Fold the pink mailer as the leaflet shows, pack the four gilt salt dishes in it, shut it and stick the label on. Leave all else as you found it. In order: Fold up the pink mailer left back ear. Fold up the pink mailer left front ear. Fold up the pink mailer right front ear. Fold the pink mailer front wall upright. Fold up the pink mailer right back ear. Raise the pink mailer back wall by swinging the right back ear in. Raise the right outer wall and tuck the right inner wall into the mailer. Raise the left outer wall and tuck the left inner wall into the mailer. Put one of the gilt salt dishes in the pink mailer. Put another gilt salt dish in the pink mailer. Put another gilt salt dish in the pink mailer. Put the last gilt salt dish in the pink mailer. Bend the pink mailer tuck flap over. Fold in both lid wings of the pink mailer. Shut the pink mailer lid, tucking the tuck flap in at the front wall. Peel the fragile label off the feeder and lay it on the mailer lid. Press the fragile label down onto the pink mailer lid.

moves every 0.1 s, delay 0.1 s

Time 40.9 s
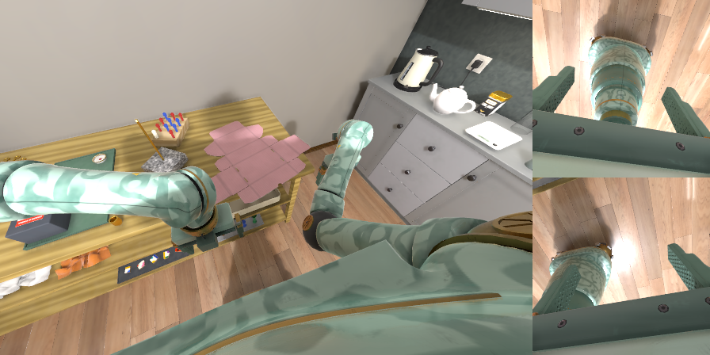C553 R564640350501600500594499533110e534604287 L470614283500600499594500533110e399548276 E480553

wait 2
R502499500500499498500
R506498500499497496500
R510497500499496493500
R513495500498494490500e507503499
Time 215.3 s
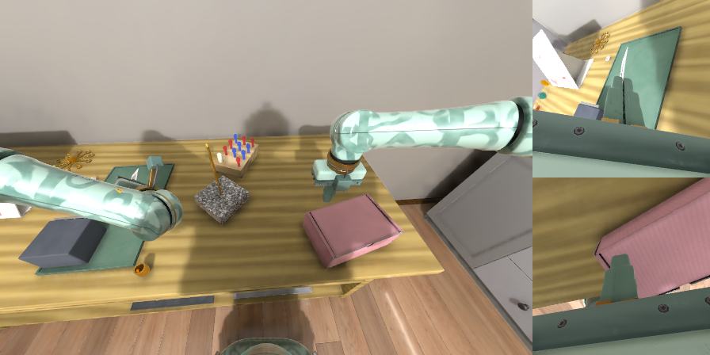C546 R545604327500600500600500502000e604529292 L412591330432534565560577523000e389533287 E500546

hold
hold
B496495500
B489487500
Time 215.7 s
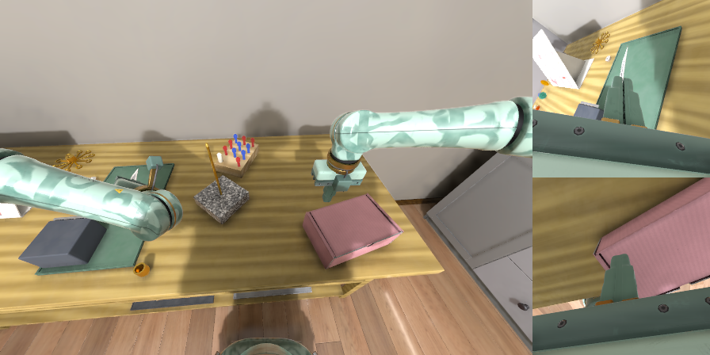C546 R545604327500600500600500502000e604529292 L412591330432534565560577523000e389533287 E500546

B482478501
B476471501
B472466501
B470464501
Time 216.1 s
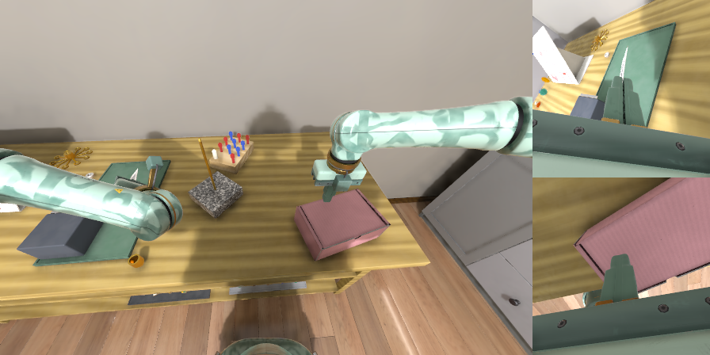C546 R545604327500600499600500502000e604529292 L412591330432534565560577523000e389533287 E500546

B471466501
B474469501
B479474501
B485482501
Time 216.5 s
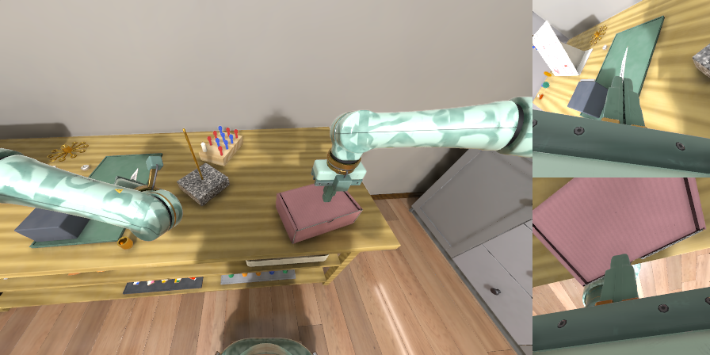C546 R545604327500600500600500502000e604529292 L412591330432534565560577523000e389533287 E500546

B492491500
hold
hold
hold
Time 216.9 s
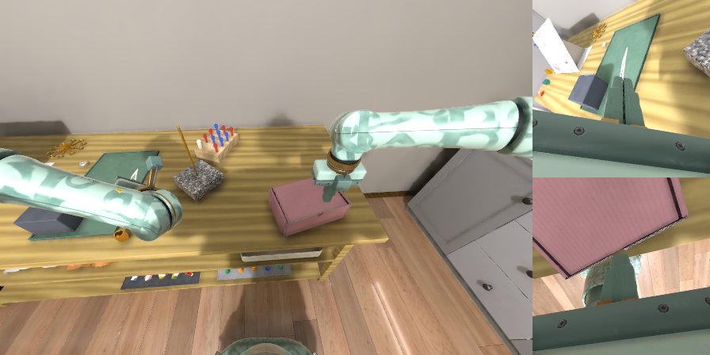C546 R545604327499600500600501502000e604529292 L412591330432534565560577523000e389533287 E500546

hold
hold
hold
R504500505501492501500 L522500501500508500500
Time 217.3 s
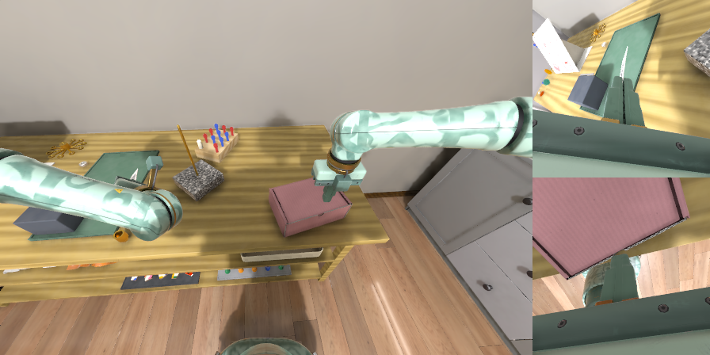C546 R545604327500600500600500502000e604529292 L412591330432534565560577523000e389533287 E500546

R508500509501484502500 L545500502500516500500
R511501511501481502500 L554499503500519500500
R510500511502481502500 L553499504500520500500
R510500511502481502500 L551501503500520500500
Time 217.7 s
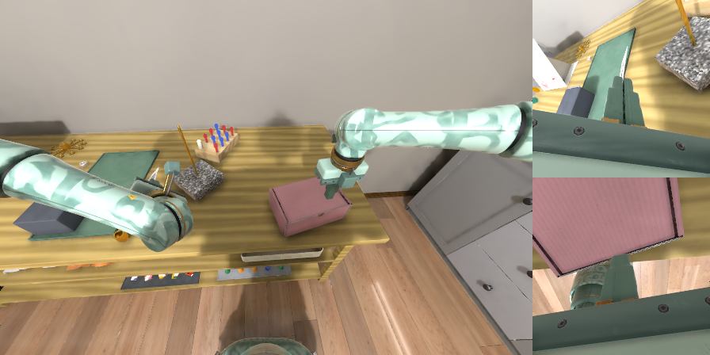C546 R547604330497600500598503521000e606531291 L427591331445534576563577511000e396533293 E500546

R510500511502481502500 L551500503500520500500
R510501511502482502500 L553500502500520500500
R510500511502481502500 L554500503500520500500e525500512
R510500511502481502500 L553500503500520500500e527495511
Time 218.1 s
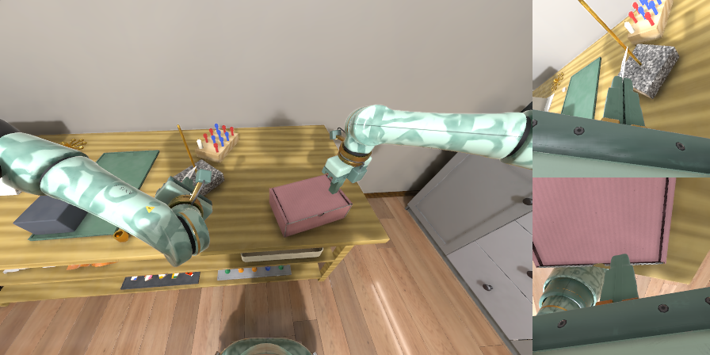C546 R552605335494600502588505548000e609535289 L450591332470534589563577492000e405536298 E500546

R510500511502481502500 L553499503500520500500e527490510
R510500511502481502500 L553500503500520500500e528490508
R510500511502481502500 L553500503500520500500e526487507
R509500511502481502500 L553500503500521500500e525485505
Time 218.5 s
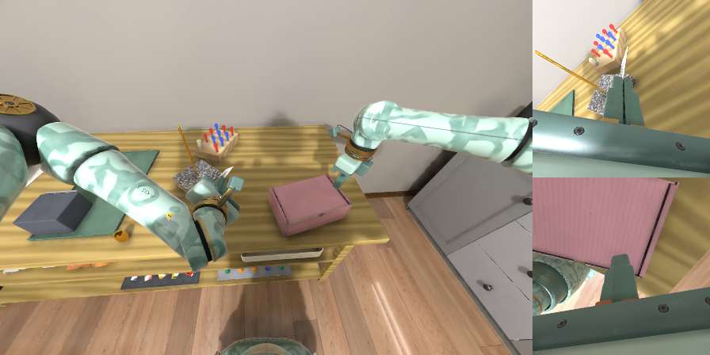C546 R556605340490599502570506571000e611539288 L473591333496534594559577474000e418533303 E500546

R509501511502482502500 L553500503500521500500e520494503
R510501511502482502500 L553499503500520500500e514498503
R510500511502481502500 L552499503500520500500e518494502
R510500511502481502500 L553499503500521500500e522488501
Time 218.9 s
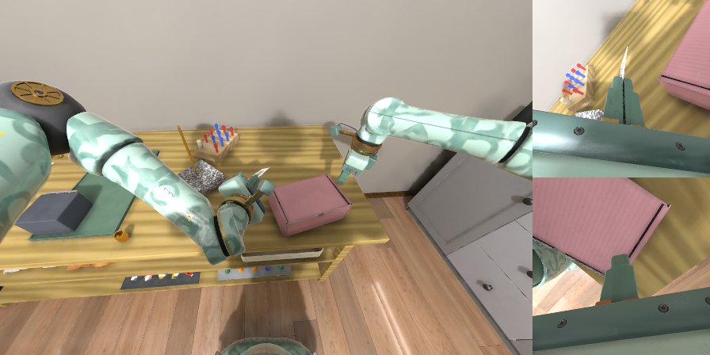C546 R561605345486599501547506588000e611542288 L496592335524534591548577458000e427531305 E500546

R509500511503481502500 L553499503500521500500e523486500
R510501511502481501500 L552500503500520500500e525488499
R510500511502482501500 L552499503500520500500e523491499
R509500511502482502500 L552499503500520500500e522495499
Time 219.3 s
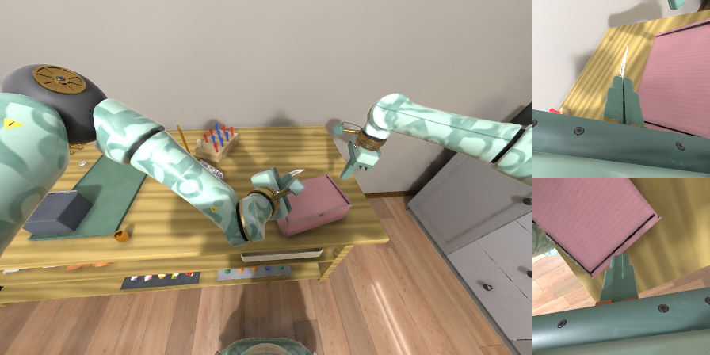C546 R565606350483599498519505598000e610544289 L519592336550534580534577446000e438526305 E500546

R510501510502481502500 L548500503500519500500e522496498
R510500511502481502500 L529499502500512500500e514496498
R510500511502481502500 L509499500e502500500
R509501511502481502500 L500499500e497502501
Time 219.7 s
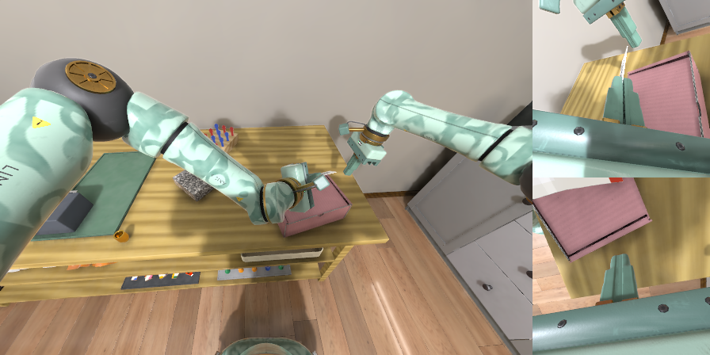C546 R570607355481598496490503600000e607547291 L538593337568534565520577439000e447525304 E500546

R509500511502481502500 Le499499500
R510500511502481501500
R509500510502483501500
R505500506502490501500
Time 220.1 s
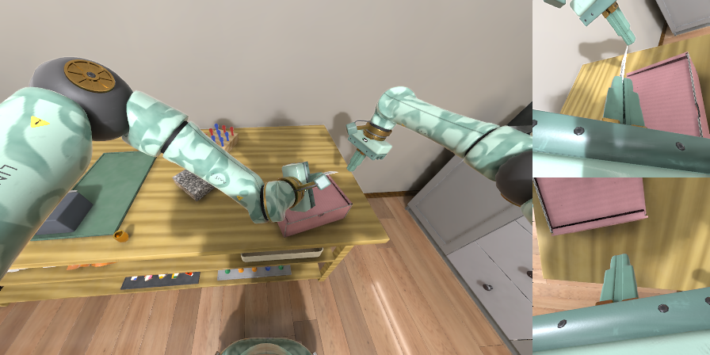C546 R574607360479597492462500593000e601548294 L538592337568534565520577439000e447525304 E500546

hold
hold
R500499499500500500500
hold
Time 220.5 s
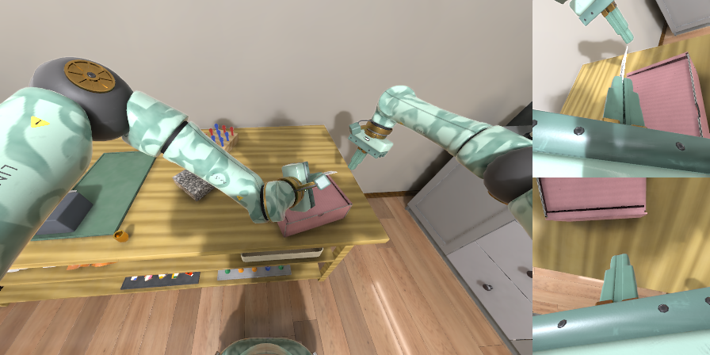C546 R575607362479597492454498589000e599549295 L538592337568534565520577439000e447525305 E500546

hold
hold
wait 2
R500498499
hold
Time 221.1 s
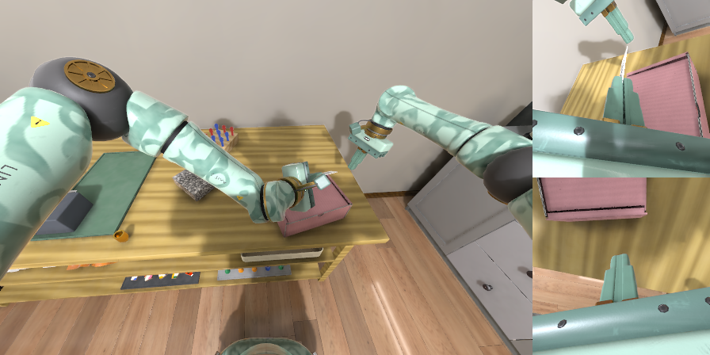C546 R575607362479597491454498589000e599549295 L538592337568534565520577439000e447525304 E500546

hold
hold
L497512499e492519504
L495524497e489532506
L497525493e496528504
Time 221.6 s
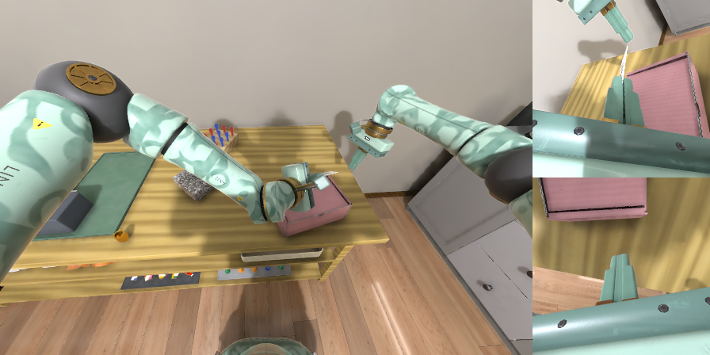C546 R575606362479597491454498589000e599549295 L538594337568534565520577439000e445528305 E500546

L502519490e504519501
L504517489e503517501
L503516490e500521501
L502516493e496524500
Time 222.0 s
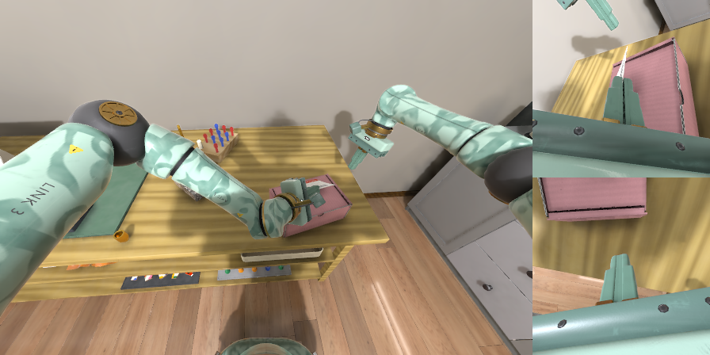C546 R575606362479597491454498589000e599549295 L538604334568534565520577439000e445538306 E500546

R497500499 L501514495
R481501494 L501515494
R464503489 L501514495
R457503487 L500508498
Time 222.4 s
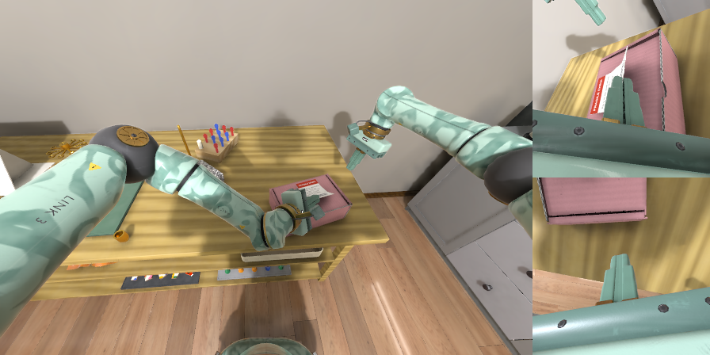C546 R572607361479597491454498589000e600549295 L539611331568534565520577439000e445547306 E500546

R456503486
R455503486
R456504486e489499507
R458506487
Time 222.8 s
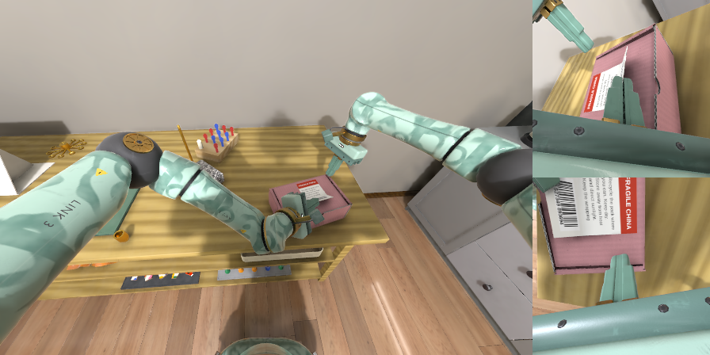C546 R553609355479597492454498589000e597551296 L539613331568534565520577439000e445549306 E500546

R463508488
R477511492
R490514496
R497516499
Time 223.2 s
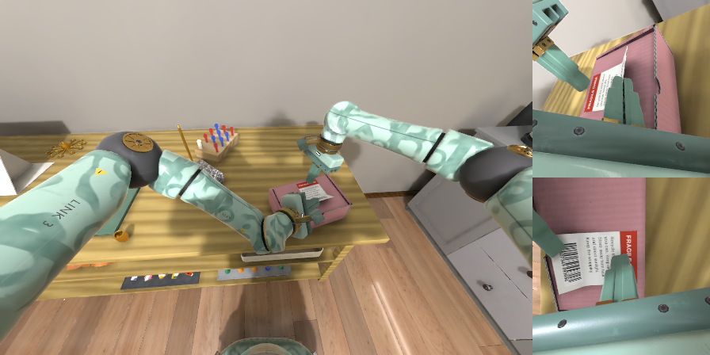C546 R538612351479597492454498589000e593552298 L539613331568534565520577439000e445549306 E500546

R499515500
R500509500
hold
hold
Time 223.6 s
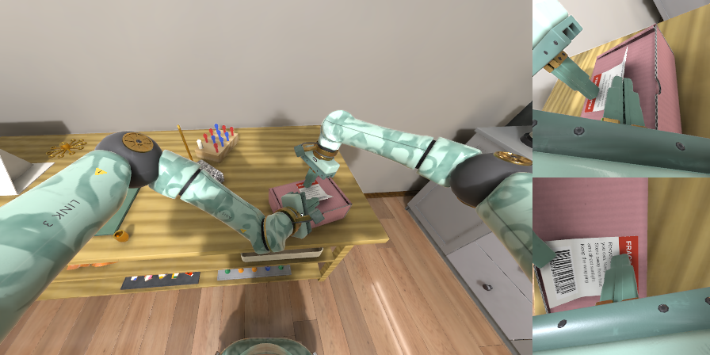C546 R537617351479597492454497589000e592555299 L539613331568534565520577439000e445549306 E500546

L500500499500501500514
hold
hold
hold
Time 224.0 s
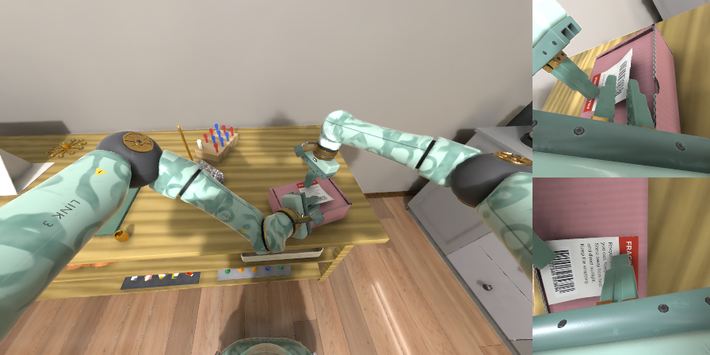C546 R537617351479597492454497589000e592555299 L539613331568534565519577439014e445549306 E500546

hold
hold
L501498498
L503496493
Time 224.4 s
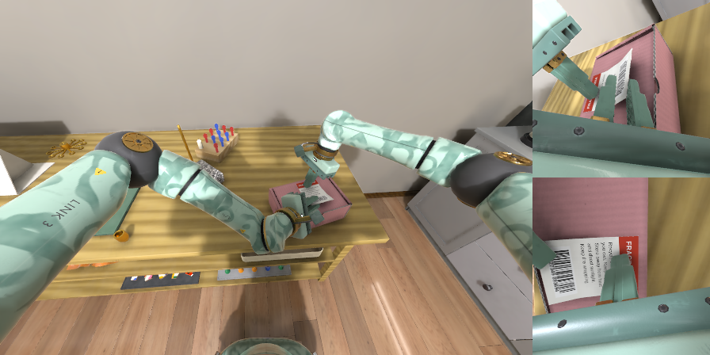C546 R537617351479597492454497589000e592555299 L539613331568534565519577439014e445549306 E500546

L504495490
L504495489
L497493489e499496500
L486491487e489493501
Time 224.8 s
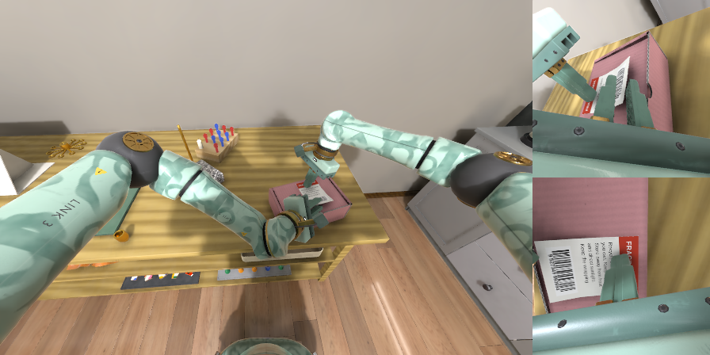C546 R537617351479597492454497589000e592554299 L540610326568534565519577439014e445548306 E500546

R501500497 L475489487e477492502
R503491493 L465488487e468491501
R505488486 L460487487e463488499
R508493477 L459486486
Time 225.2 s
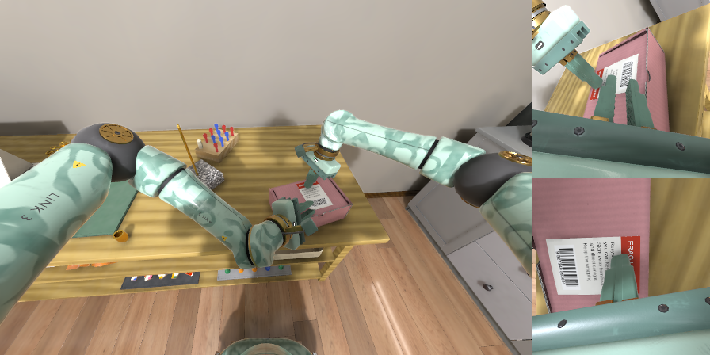C546 R538615348479597492454498589000e595553297 L528605320568534565519577439014e433544306 E500546

R507504477 L468489489
R504513487 L485496495
R502513496
R501507499 L500500500
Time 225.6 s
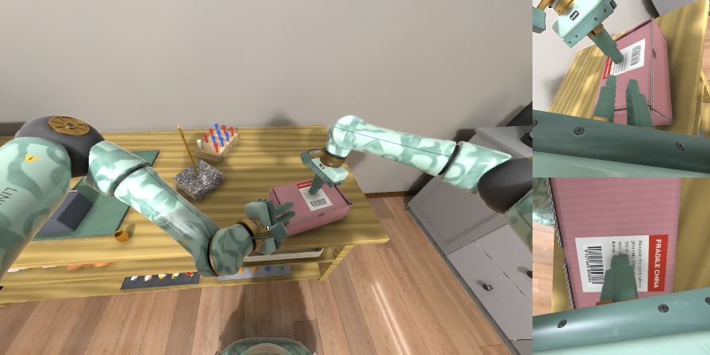C546 R540617342479597492454497589000e600554294 L517602317568534565519577439014e425542305 E500546

R501500498
R502491494
R505488486
R508493477
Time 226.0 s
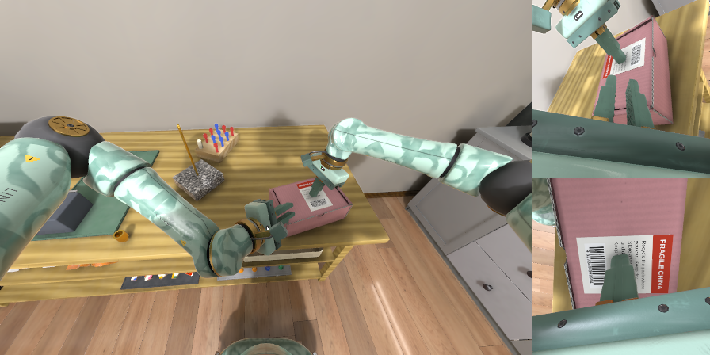C546 R540616340479597492454498589000e601554293 L517602316568534565519577439014e424542305 E500546

R507504477
R504513488 L500500500
R501513497
R500506499
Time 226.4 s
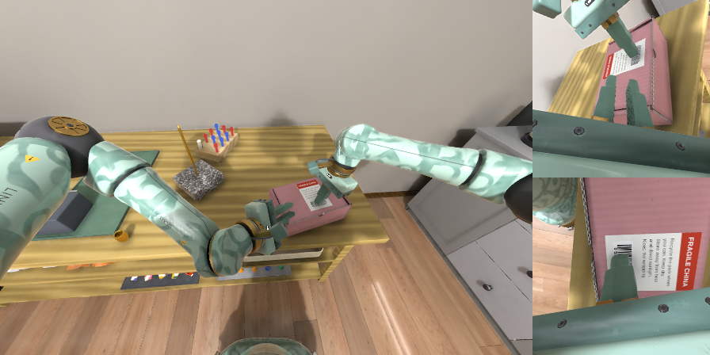C546 R543617333479597492454498589000e607554290 L517602317568534565519577439014e424542305 E500546

hold
hold
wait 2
R500491498
R503478498499500500510
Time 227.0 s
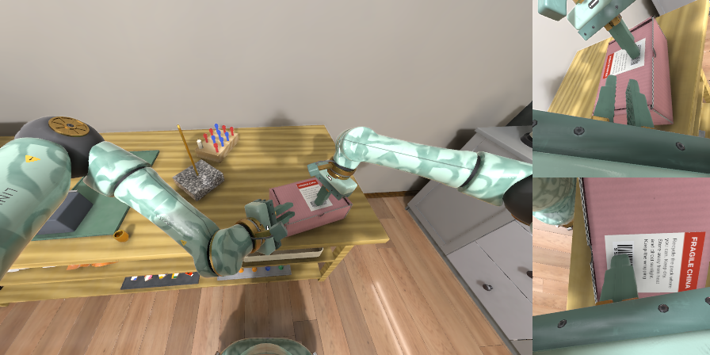C546 R543618333479597492454497589000e607554289 L517602317568534565519577439014e425542305 E500546

R516472499500500500509
R531477499500500500508
R542483500e522487482
R548489502500500500511
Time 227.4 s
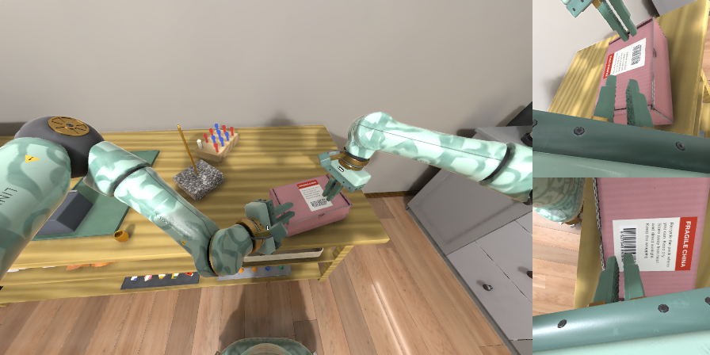C546 R552607332479597492454498589018e615548284 L517602317568534565519577439014e424542305 E500546

R551491502
R551491501500500499511
R550491501
R547491501
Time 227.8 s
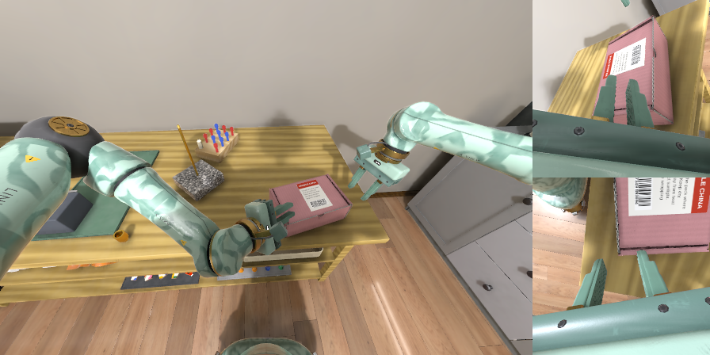C546 R572604333479597492454497589040e622546276 L517602317568534565519577439014e424542305 E500546

R529495500
R509498500
hold
hold
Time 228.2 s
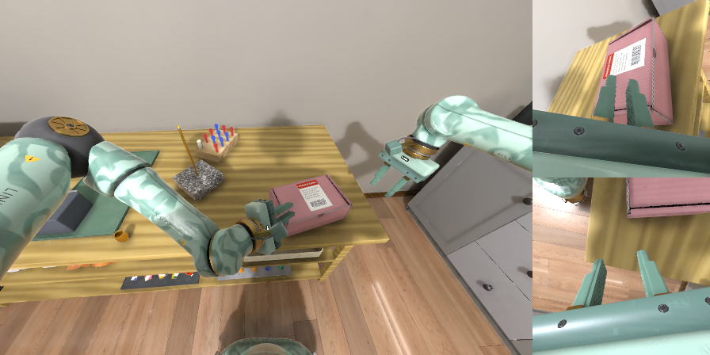C546 R585602333479597492454498589040e625545272 L517602317568534565519577439014e424542305 E500546

hold
hold
L491490496500500500523
L481481493500500499540
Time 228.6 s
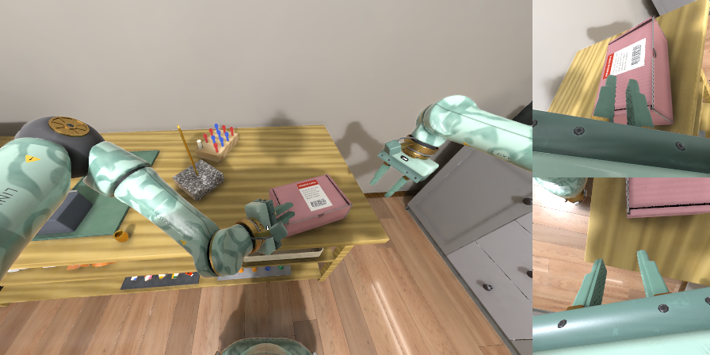C546 R585601333479597492454498589040e625545272 L517602316568534565519577439015e424542305 E500546

R500499499 L478476493500500499531e468491491
L480478493500500500500e469493490
L488487496e482495493
hold
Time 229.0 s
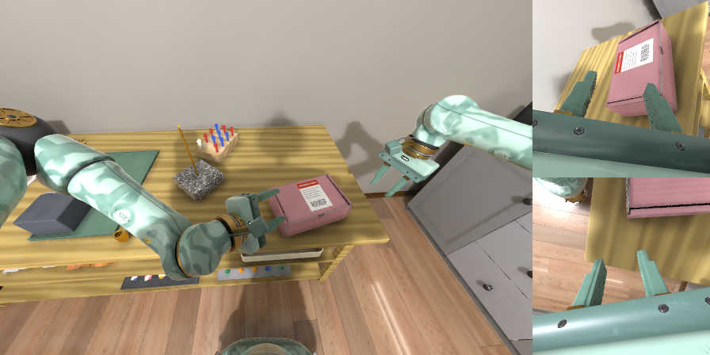C546 R585601333479598492454498589040e626545272 L508592314568534565520577439060e413538302 E500546

hold
L500500499
hold
hold
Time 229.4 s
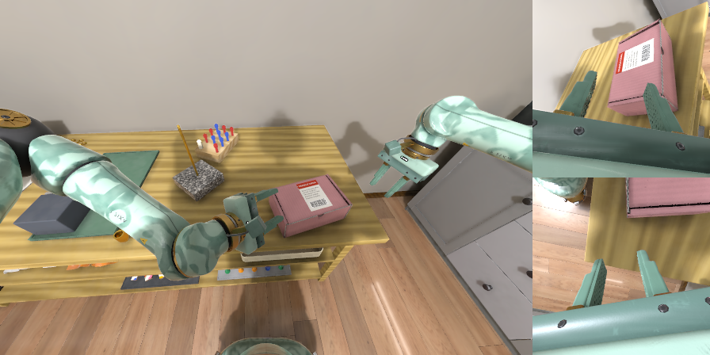C546 R585602333479598492454498589040e625545272 L508592314568534565520577439060e411538301 E500546

hold
hold
hold
hold
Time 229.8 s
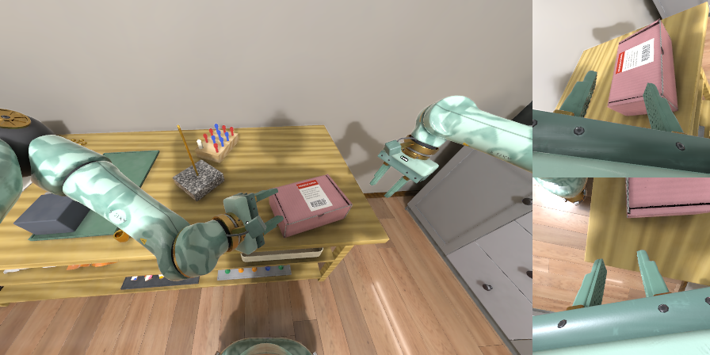C546 R585602333479598492454498589040e625545272 L508592314568534565520577439060e411538301 E500546

hold
hold
hold
hold
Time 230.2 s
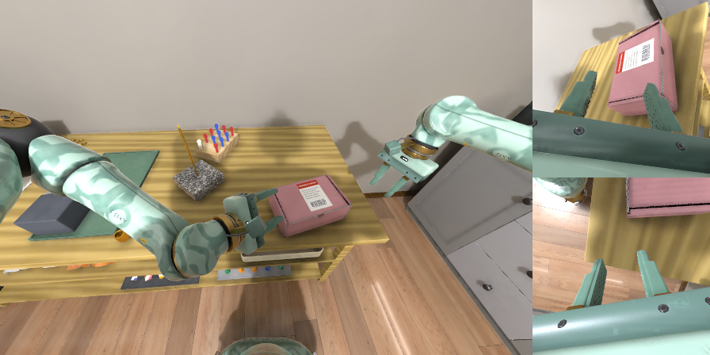C546 R585602333479598492454498589040e625545272 L508592314568534565520577439060e411538301 E500546

done
